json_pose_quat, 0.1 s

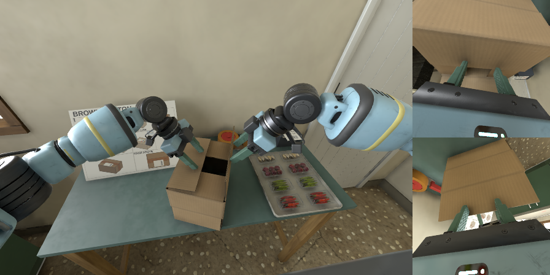R 453 -154 269, 23 52 -83, -92 39 -1, 60. L 498 -39 211, -14 -55 -82, 91 -39 11, 60. Base. Head -9 40. Camera 113 -12 620, 76 -11 -64, -15 -99 0
{"right": {"position": [0.453, -0.154, 0.269], "rotation": [0.249, -0.528, 0.796, 0.160], "gripper": 0.060}, "left": {"position": [0.498, -0.039, 0.211], "rotation": [0.204, 0.807, 0.511, -0.215], "gripper": 0.060}, "base": [0.000, 0.000, 0.000], "head": [-0.149, 0.701]}

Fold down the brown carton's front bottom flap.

{"right": {"position": [0.459, -0.139, 0.268], "rotation": [0.249, -0.528, 0.796, 0.159]}, "left": {"position": [0.499, -0.038, 0.208], "rotation": [0.205, 0.807, 0.511, -0.213]}}
